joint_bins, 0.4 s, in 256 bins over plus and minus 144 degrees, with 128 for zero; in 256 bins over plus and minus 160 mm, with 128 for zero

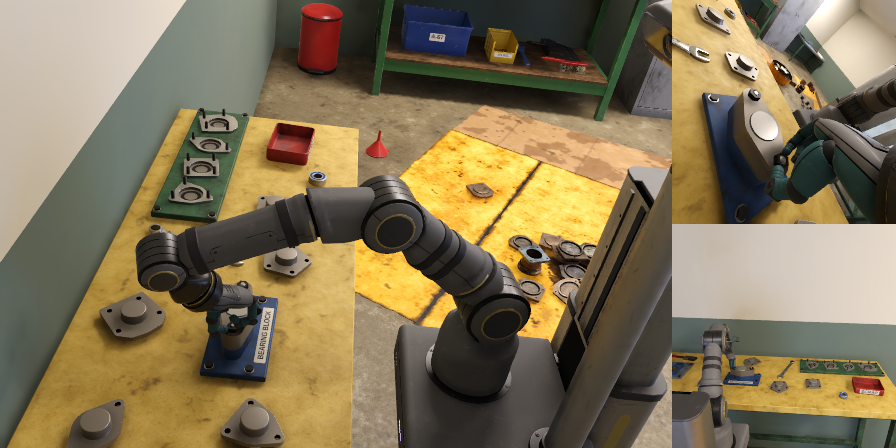R joints -11 41 4 67 -13 109 164, 460 48 65, -3 -2 -100, -86 -51 3, 9, tips 14 24 91, 15 54 92, 5 36 63. Torso joints 469. Base. Camera 355 809 836, -4 -81 -58, -99 -3 11

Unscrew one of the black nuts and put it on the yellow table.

128 128 128 128 128 128 128 0 128 132 126 130 122 125 128 128 126 128 128 128 128
